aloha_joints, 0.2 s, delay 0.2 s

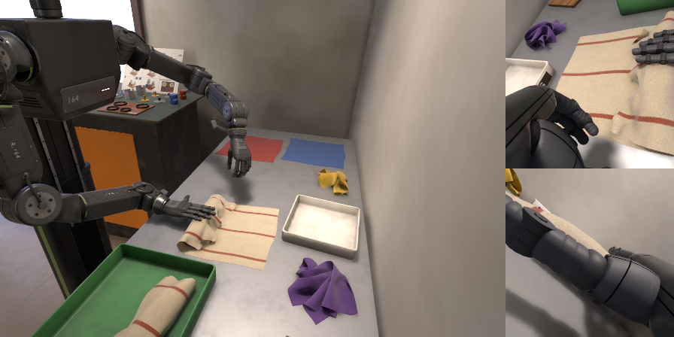R joints 13 16 -78 83 -63 -69 104, 414 0 790, 59 0 -80, 80 0 59, 81, tips 102 1 27, 22 123 78, 4 129 86, -15 120 84, -32 104 70. L joints 49 49 -69 97 73 -56 1, 478 163 912, -26 0 -97, -69 70 19, 33, tips 13 -16 104, 18 -62 105, 3 -62 105, -11 -62 102, -23 -64 91. Torso joints 829. Base. Camera 755 -643 1383, -22 85 -48, 97 26 3
[0.855, 0.856, -1.204, 1.701, 1.275, -0.978, 0.011, 0.41, 0.013, -0.016, 0.104, 0.018, -0.062, 0.105, 0.003, -0.062, 0.105, -0.011, -0.062, 0.102, -0.023, -0.064, 0.091, 0.222, 0.271, -1.360, 1.451, -1.092, -1.200, 1.815, 1.00, 0.102, 0.001, 0.027, 0.022, 0.123, 0.078, 0.004, 0.129, 0.086, -0.015, 0.120, 0.084, -0.032, 0.104, 0.070, 0.829, 0.000, 0.000, 0.000]

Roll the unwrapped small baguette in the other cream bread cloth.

[0.856, 0.856, -1.204, 1.702, 1.275, -0.979, 0.012, 0.41, 0.013, -0.017, 0.104, 0.018, -0.062, 0.105, 0.003, -0.062, 0.105, -0.010, -0.062, 0.102, -0.023, -0.064, 0.091, 0.154, 0.276, -1.336, 1.476, -1.165, -1.206, 1.813, 1.00, 0.102, 0.000, 0.026, 0.022, 0.120, 0.082, 0.004, 0.128, 0.087, -0.015, 0.120, 0.084, -0.032, 0.103, 0.072, 0.829, 0.000, 0.000, 0.000]
